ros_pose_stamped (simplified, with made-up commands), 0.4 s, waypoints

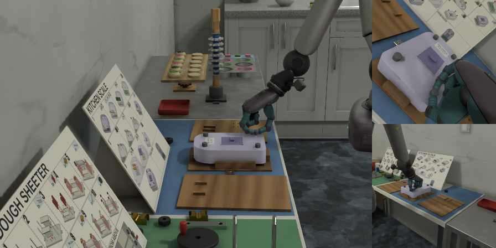R 415 90 57, 4 3 -100, 85 52 5, 3, tips 18 33 106, 18 59 108, 6 44 64, -10 41 58, -21 41 52. Base. Camera 60 1636 641, 33 -89 -33, -94 -34 -2
pose: {position: {x: 0.4147, y: 0.0898, z: 0.0574}, orientation: {x: 0.490, y: 0.871, z: 0.025, w: 0.011}}
gripper: {position: 0.0032}
thumb: {thumb_x: 0.0176, thumb_y: 0.0334, thumb_z: 0.1060}
index: {index_x: 0.0182, index_y: 0.0589, index_z: 0.1079}
middle: {middle_x: 0.0062, middle_y: 0.0444, middle_z: 0.0643}
ring: {ring_x: -0.0099, ring_y: 0.0414, ring_z: 0.0578}
little: {little_x: -0.0214, little_y: 0.0411, little_z: 0.0523}
base: {forward: 0.0000, left: 0.0000, turn_left: 0.000}

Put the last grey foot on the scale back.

pose: {position: {x: 0.4147, y: 0.0896, z: 0.0541}, orientation: {x: 0.490, y: 0.871, z: 0.025, w: 0.011}}
gripper: {position: 0.0003}
thumb: {thumb_x: 0.0181, thumb_y: 0.0350, thumb_z: 0.1047}
index: {index_x: 0.0188, index_y: 0.0548, index_z: 0.1061}
middle: {middle_x: 0.0063, middle_y: 0.0444, middle_z: 0.0644}
ring: {ring_x: -0.0100, ring_y: 0.0416, ring_z: 0.0576}
little: {little_x: -0.0208, little_y: 0.0407, little_z: 0.0527}
